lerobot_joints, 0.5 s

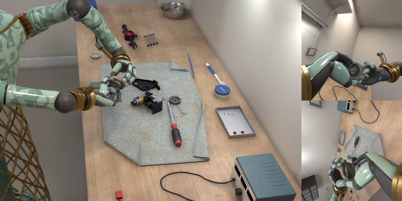R joints 101 3 63 52 8 -41 63, 480 149 264, -24 95 19, 42 28 -86, 12, tips 16 24 91, 14 58 91, 5 38 53. L joints 124 6 -26 102 -55 99 89, 483 155 264, 26 -94 -22, -88 -13 -46, 40, tips 13 -13 104, 20 -67 105, 4 -65 105. Torso joints 758. Camera 1055 -571 912, -42 67 -61, 83 56 5
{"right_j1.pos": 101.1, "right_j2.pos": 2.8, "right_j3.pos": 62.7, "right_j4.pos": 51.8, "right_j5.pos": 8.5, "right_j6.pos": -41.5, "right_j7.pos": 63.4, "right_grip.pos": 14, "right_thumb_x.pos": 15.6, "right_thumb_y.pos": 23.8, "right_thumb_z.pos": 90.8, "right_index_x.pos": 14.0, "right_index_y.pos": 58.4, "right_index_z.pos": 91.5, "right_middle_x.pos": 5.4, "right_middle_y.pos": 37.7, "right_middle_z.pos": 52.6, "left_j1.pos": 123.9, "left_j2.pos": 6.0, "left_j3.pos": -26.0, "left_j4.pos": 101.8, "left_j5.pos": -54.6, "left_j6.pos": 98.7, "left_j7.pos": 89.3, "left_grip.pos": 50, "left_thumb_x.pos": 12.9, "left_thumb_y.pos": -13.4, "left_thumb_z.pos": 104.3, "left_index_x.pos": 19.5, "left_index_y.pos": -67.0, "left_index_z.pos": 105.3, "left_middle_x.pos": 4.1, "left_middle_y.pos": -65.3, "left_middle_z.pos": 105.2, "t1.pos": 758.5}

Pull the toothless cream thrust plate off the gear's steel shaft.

{"right_j1.pos": 100.8, "right_j2.pos": 3.4, "right_j3.pos": 62.6, "right_j4.pos": 52.0, "right_j5.pos": 8.4, "right_j6.pos": -41.8, "right_j7.pos": 63.0, "right_grip.pos": 0, "right_thumb_x.pos": 18.7, "right_thumb_y.pos": 50.3, "right_thumb_z.pos": 71.9, "right_index_x.pos": 20.0, "right_index_y.pos": 33.1, "right_index_z.pos": 75.9, "right_middle_x.pos": 5.4, "right_middle_y.pos": 37.7, "right_middle_z.pos": 52.5, "left_j1.pos": 124.2, "left_j2.pos": 6.0, "left_j3.pos": -26.2, "left_j4.pos": 102.1, "left_j5.pos": -54.9, "left_j6.pos": 99.0, "left_j7.pos": 89.3, "left_grip.pos": 31, "left_thumb_x.pos": 17.7, "left_thumb_y.pos": -54.3, "left_thumb_z.pos": 87.4, "left_index_x.pos": 18.1, "left_index_y.pos": -43.9, "left_index_z.pos": 99.5, "left_middle_x.pos": 4.4, "left_middle_y.pos": -43.7, "left_middle_z.pos": 97.3, "t1.pos": 758.5}
